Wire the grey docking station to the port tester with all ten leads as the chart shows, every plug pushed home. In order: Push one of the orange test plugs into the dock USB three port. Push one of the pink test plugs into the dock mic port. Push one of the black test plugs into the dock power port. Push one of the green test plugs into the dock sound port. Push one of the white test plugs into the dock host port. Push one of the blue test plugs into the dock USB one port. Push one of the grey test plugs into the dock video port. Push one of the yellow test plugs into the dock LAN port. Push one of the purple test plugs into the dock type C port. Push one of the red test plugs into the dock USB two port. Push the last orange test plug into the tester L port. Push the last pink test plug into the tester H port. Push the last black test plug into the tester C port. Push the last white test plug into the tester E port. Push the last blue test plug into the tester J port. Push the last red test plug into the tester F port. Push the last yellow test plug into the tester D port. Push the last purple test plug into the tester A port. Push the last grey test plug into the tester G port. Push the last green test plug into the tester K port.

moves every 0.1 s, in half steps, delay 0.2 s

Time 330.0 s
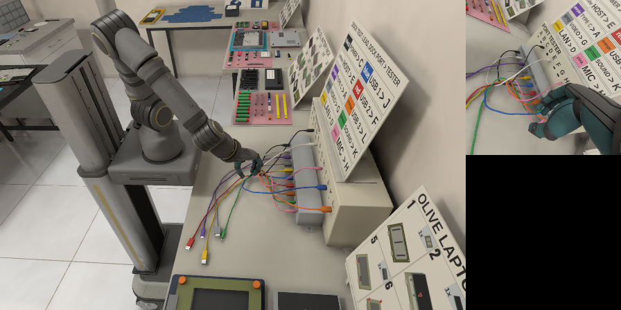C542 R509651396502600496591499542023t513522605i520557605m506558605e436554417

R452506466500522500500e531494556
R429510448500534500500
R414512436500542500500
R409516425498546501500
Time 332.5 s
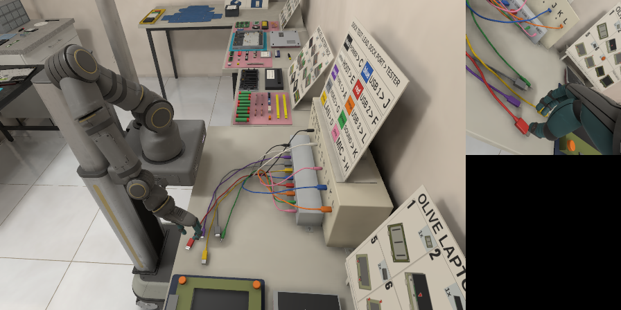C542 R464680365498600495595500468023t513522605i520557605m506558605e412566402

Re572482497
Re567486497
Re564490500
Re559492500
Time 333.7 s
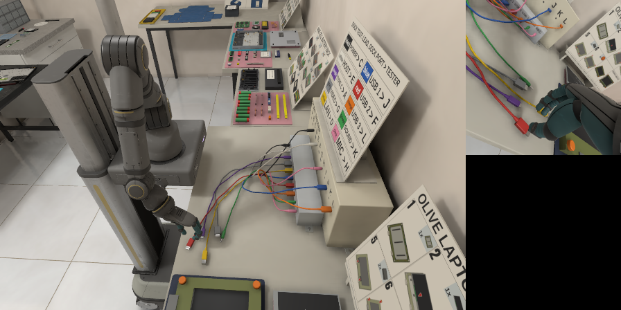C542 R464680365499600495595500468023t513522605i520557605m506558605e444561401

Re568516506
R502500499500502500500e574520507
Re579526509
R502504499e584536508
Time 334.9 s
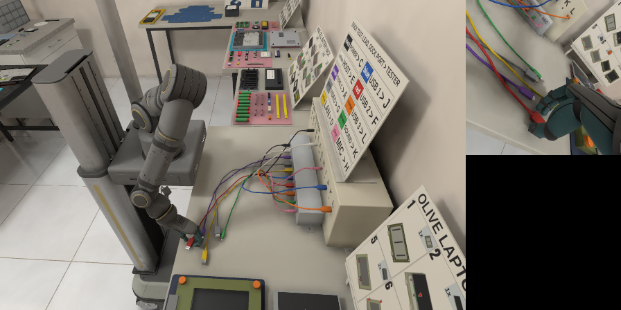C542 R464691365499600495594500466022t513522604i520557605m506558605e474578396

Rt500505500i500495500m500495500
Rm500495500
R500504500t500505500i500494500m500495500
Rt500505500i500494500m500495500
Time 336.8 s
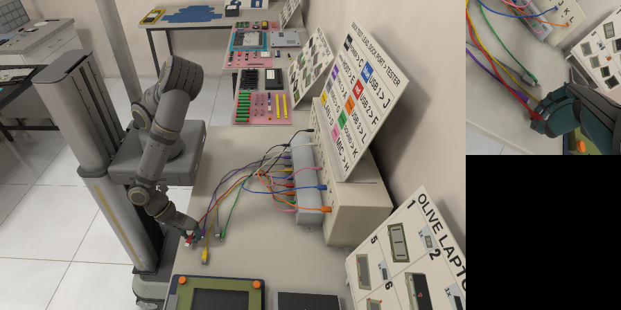C542 R464684365499600495596500473011t513527604i520550605m505550605e472573400

R556458535500460500500
R570464543500456500500
R580466551502454499500
R583466551502454499500
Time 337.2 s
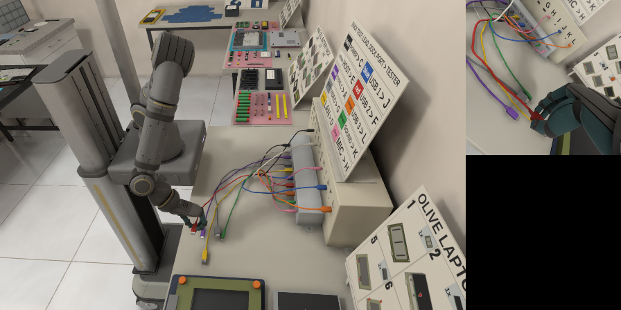C542 R470674368499600495600500491011t513527604i520550605m505550605e468564410

R585464550502452499500
R583464549500452500500
R583464549500454500500e492490536
R582464547500454500500
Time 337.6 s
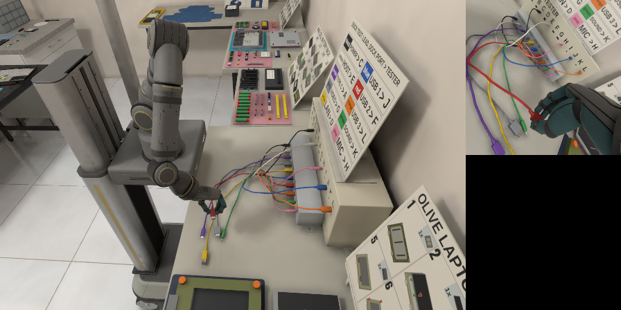C542 R484668377501600495598500519011t513527604i520550605m505550605e464559419

R582466547502454499500
R581466548502454499500
R579470549500454500500
R577474550500454500500
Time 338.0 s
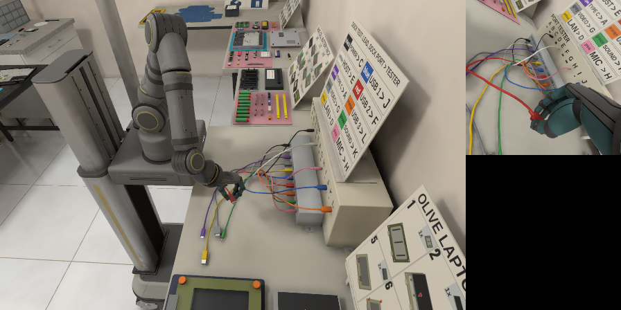C542 R498662385502600495589500545011t513527604i520550605m505550605e463557425

R578478552500454500500
R581480555502454499500
R589482564502454499500
R594486573502454499500
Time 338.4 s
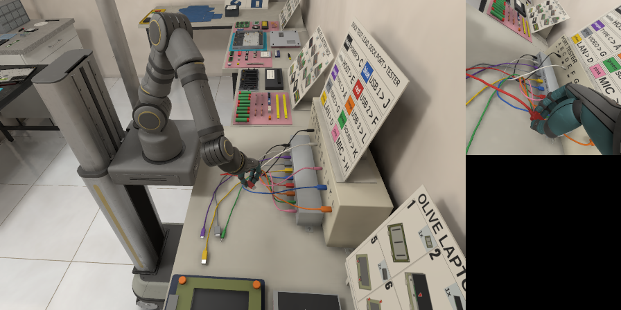C542 R512657394503600496573501568011t513527604i520550605m505550605e466558427

R598490580500454500500
R597494581500454500500e555534527
R593498583500454500500t501519493i499491497e557540525
R592502581502454499500e557546523
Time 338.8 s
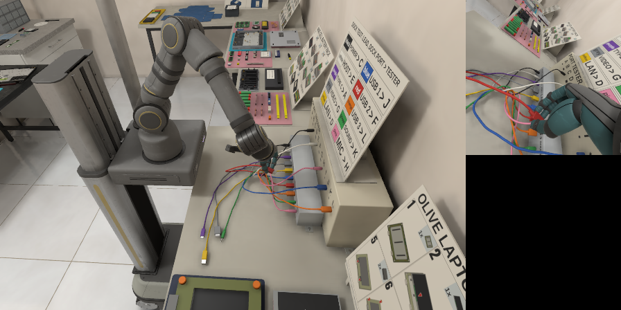C542 R528654406504600497552500586011t513527604i520550605m505550605e473562430

R588504579502454499500e556550517
R585506574501456497500e555554515
R578510559501464497500
R570516543501476497500
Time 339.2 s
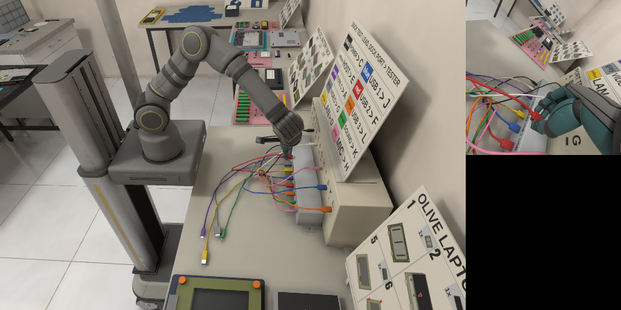C542 R544654420504600498526500597011t512527604i520550605m505551605e483569435

R563524521502488499500
R556528507
R538522500
hold
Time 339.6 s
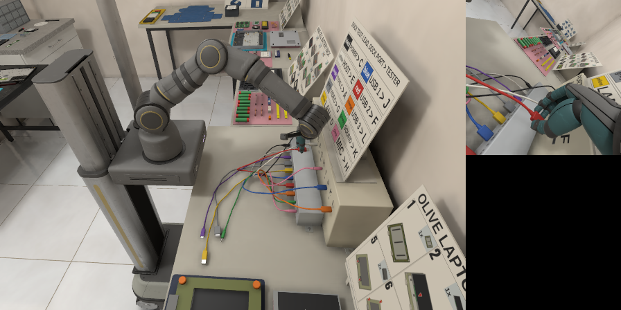C542 R556657429505600499509500600011t512527604i520550605m505551605e491579435

hold
hold
hold
hold
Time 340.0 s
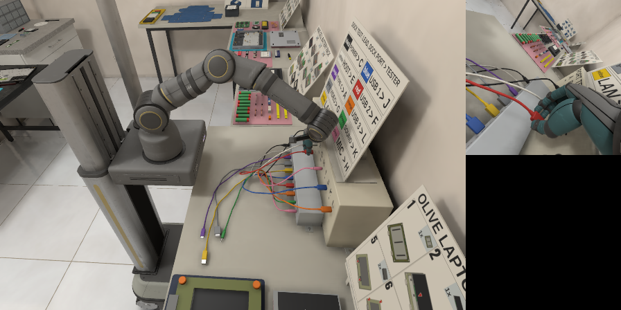C542 R561660429505600500508500600011t512527604i520550605m505551605e494584434

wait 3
R503500498502490499500
R510500496503480498500
R514500496503480498500
R517500496
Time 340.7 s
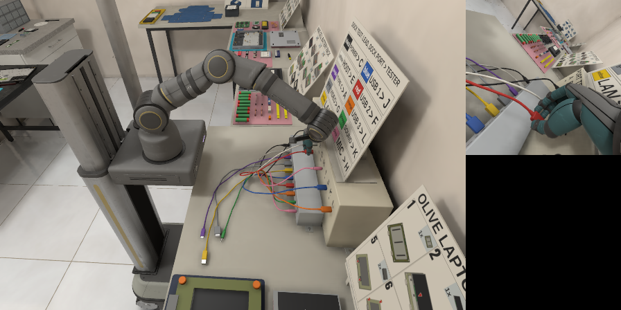C542 R562660429505600500506499600011t512527604i520550605m505551605e495584434

R515500498
R512500497502500499500
R507498493502502499500
R505498490501506497500
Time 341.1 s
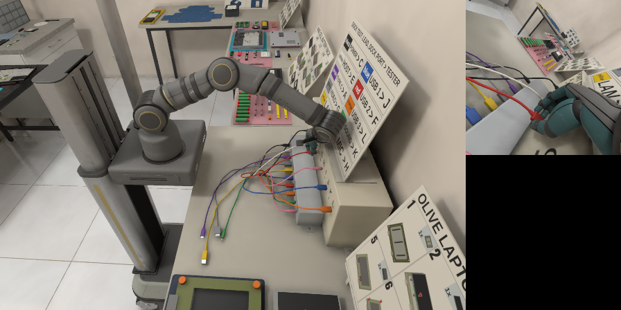C542 R564660429506600502499498600011t512527604i520550605m505551605e497589431

R504500495499508498500
R506502501499510498500
R507502503499510498500t503518493m499489495
R510502501501512497500
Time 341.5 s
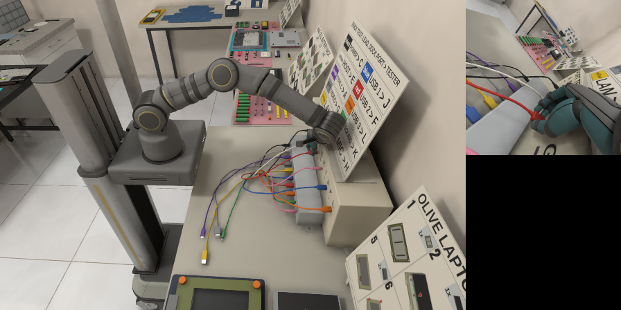C542 R565660428507600502501498600011t512528604i520550605m505551606e497589431

hold
hold
hold
R510500496499500498500t501521491i497487495m500488494
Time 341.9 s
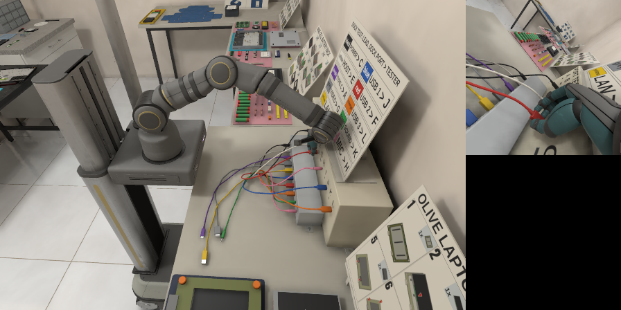C542 R565660429508600502507497600011t514528604i521551606m505551605e496588431

R511500495499498498500t502526488i497485494m500485492
R514500496500496496500t502527488i497484494
R516500495t501527488
R517500494
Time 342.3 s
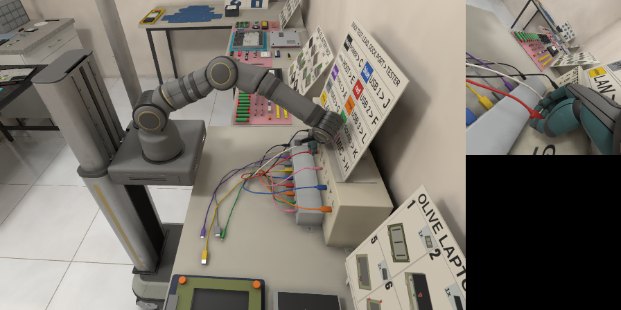C542 R566660429508600502506498600010t515528604i521551606m507551605e497588431

R517500494
R520500494499500498500
R517502496
R514502496
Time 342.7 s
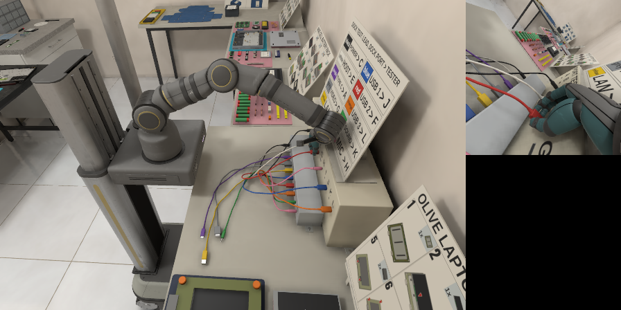C542 R567660428509600502504497600010t516529604i522551606m508551605e497589430

hold
hold
Rt500527487m496486493
hold
hold
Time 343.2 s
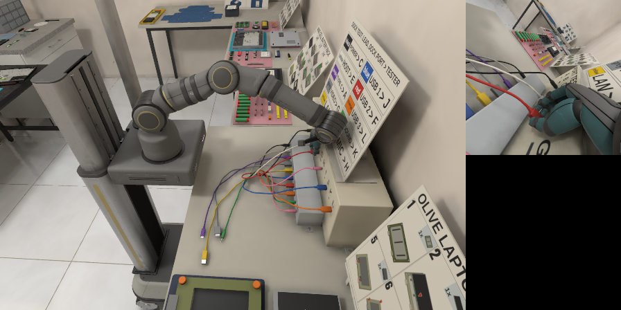C542 R568660428509600502504498600010t517529604i522552606m508551605e498590430

R504500500501506502500
R498500501500512504500t499520491i497488495m500489495
R498500501t500507498i499496499m500496499
R498500501499508503500t501500500i500501500m500501500
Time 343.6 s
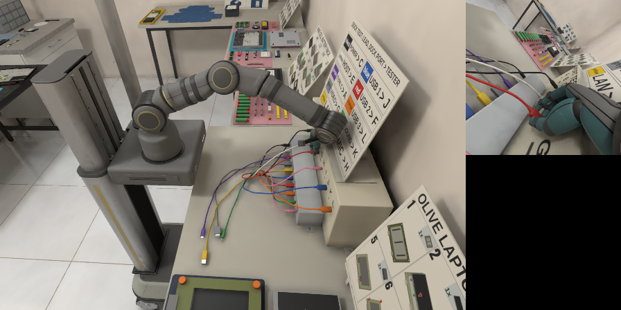C542 R567660428508600502504498600010t517529604i522552606m504551605e498590430

R500500500t501499500i500502500
Rt501499500i500502500m500502500
Rt501499500i500503500m500502500
Rt500496500i500506500m500506500
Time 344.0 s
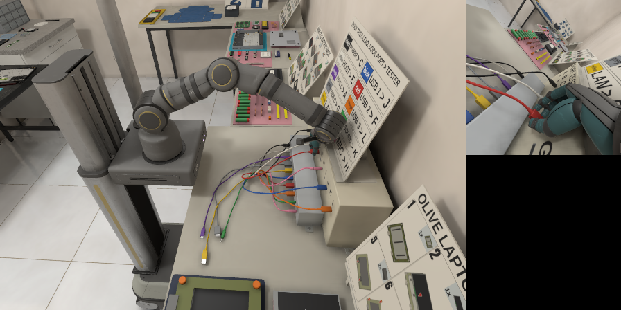C542 R567660429507600502510498600014t517527605i522553606m505553606e497589431

Rt498495500i499504500
Rt497496500m501506500
Rt497498500i499499500
R497496499t498501500m501501500
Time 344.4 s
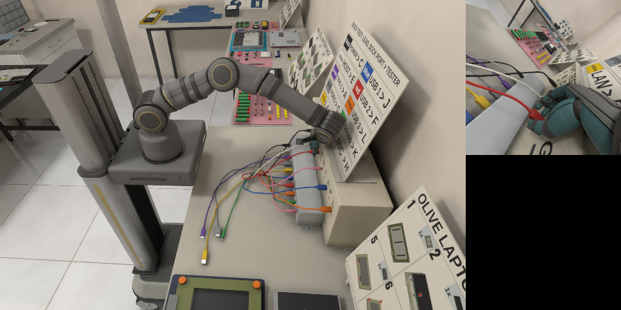C542 R567660429507600502510498599022t517523605i521558606m505557605e497589431

R490476499500502500500t498501500m500497500
R477454501500506500500i499499500m500496500e479458516
R461444501500520500500e461432528
R443450501500534500500
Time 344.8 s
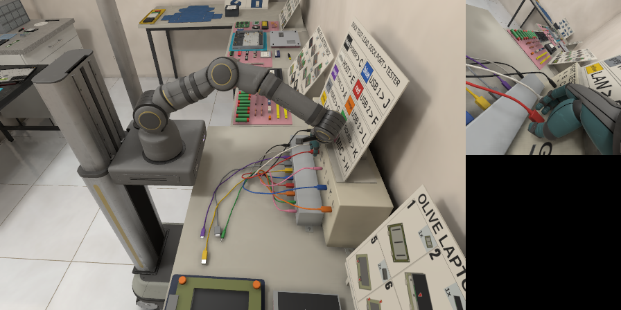C542 R567659429507600502510498599024t514522605i521557606m506560605e496588431

R428464484499542503500
R416478466499546503500
R407492441499544503500
R402502420501544502500
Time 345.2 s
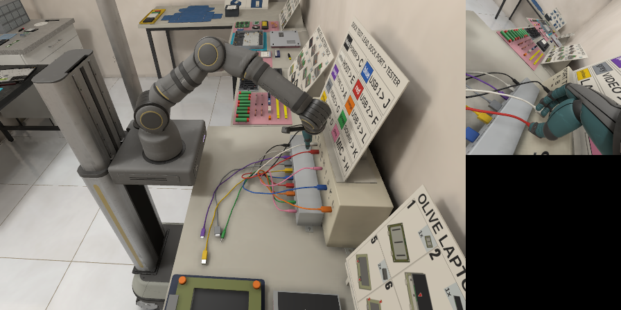C542 R558651428507600500526498597022t513522605i520556606m506557605e488574436

R397508409501542502500
R396510405499544503500
R396510405499544503500e449470480
R396510405499544503500
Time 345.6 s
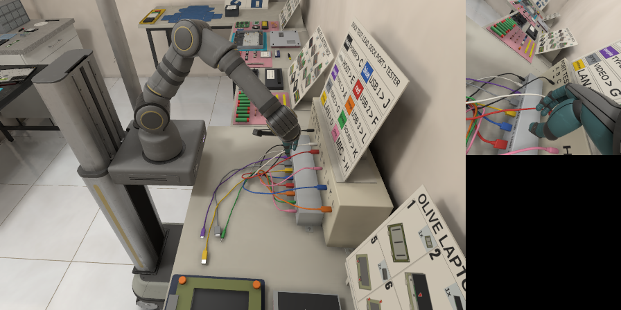C542 R542650417507600499551497586021t513522605i520556606m506557605e476563434

R398512404499542503500
R398512404499542503500
R398512404499542503500
R399510405498544501500
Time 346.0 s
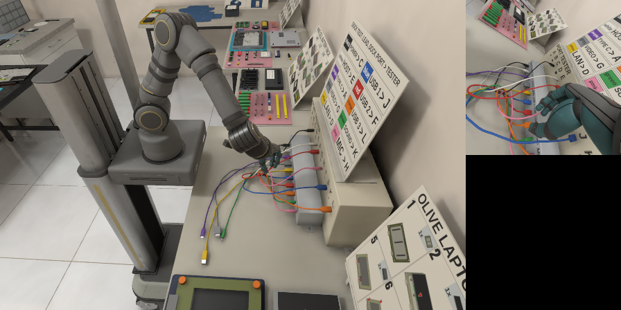C542 R524652400505600497571498570021t513522605i520556606m506557605e467559430

R401512409499544503500
R406516413499546503500
R416522421499546503500
R423530428498546501500e519512474
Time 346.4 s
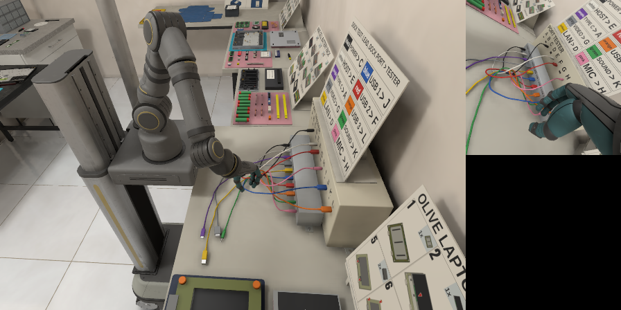C542 R506654384504600496587498549021t513522605i520556606m506557605e462557425

R423546428498542501500e538526459
R421564425499538503500
R424582425499536503500
R430592431498538501500
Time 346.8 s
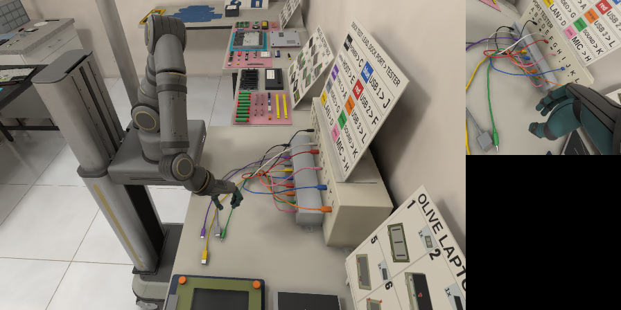C542 R492659371502600495597499524021t513522605i520556606m506557605e464559420

R442590447500534500500
R455576460500530500500
R474550478
R489524490498510501500
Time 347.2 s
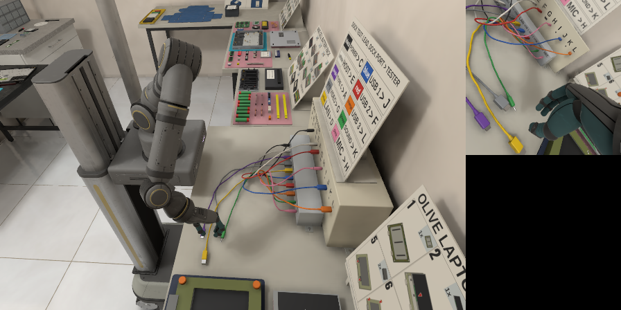C542 R479674359500600495600500503021t513522605i520556606m506557605e472569406

hold
hold
hold
hold
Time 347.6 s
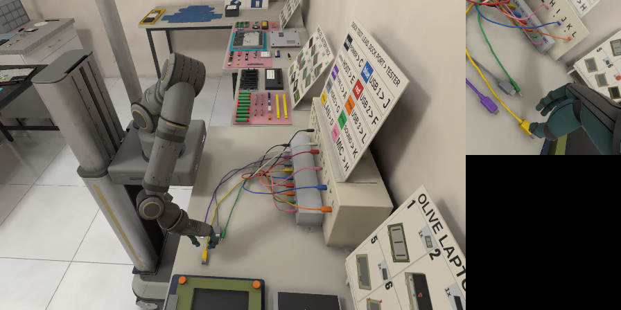C542 R476680356500600495600500494021t513522605i520556606m506557605e474573401

hold
R503498501
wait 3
R498524494
R497546488
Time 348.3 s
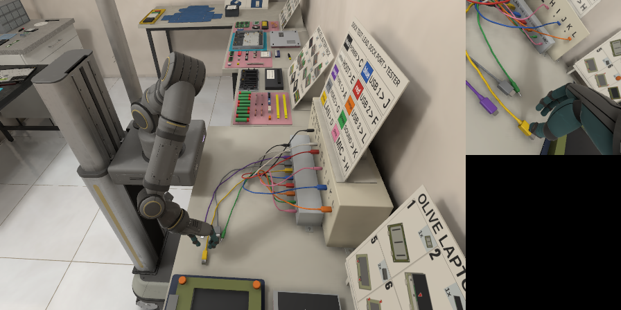C542 R476680356500600495600500494021t513522605i520556606m506557605e474573401

R498562485
R498560489
R500542496
hold
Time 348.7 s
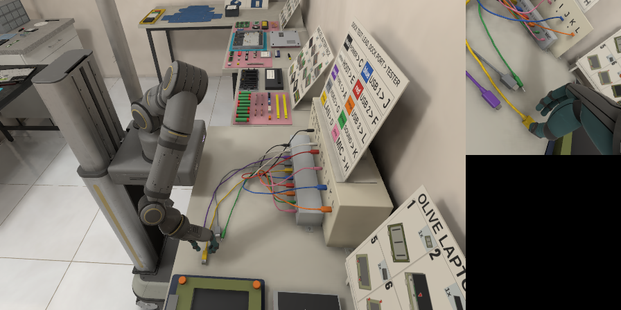C542 R476686354500600495600500494021t513522605i520556606m506557605e475578397

hold
Rt500503500i500496500m500497500
Rt500505500i500494500m500494500
Ri500493500
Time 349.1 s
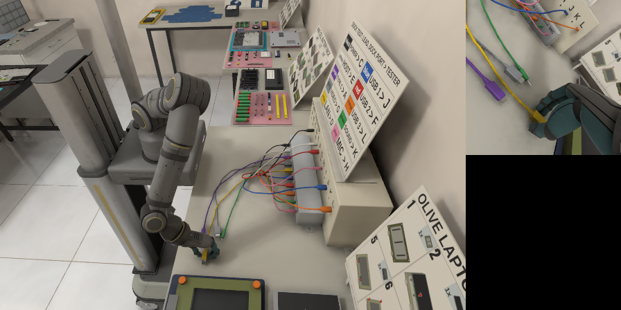C542 R476691354500600495600500494021t513522605i520556606m506557605e476582393

Rt500505500i500492499m500494500
Rt500505500i500492499m500494500
Rt500501499i500496499m500499499
Rt501509497i499495498m499496498
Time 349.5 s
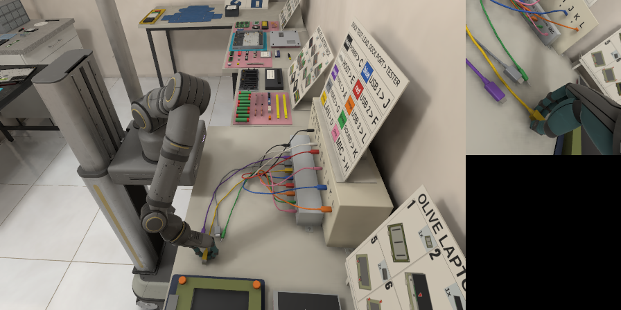C542 R476691354500600495600499494012t513526605i520551606m506551606e476582394

Rt502518493i498491496m499493495
Rt503523491i498489496m499490495
hold
Rt502521492i498489496
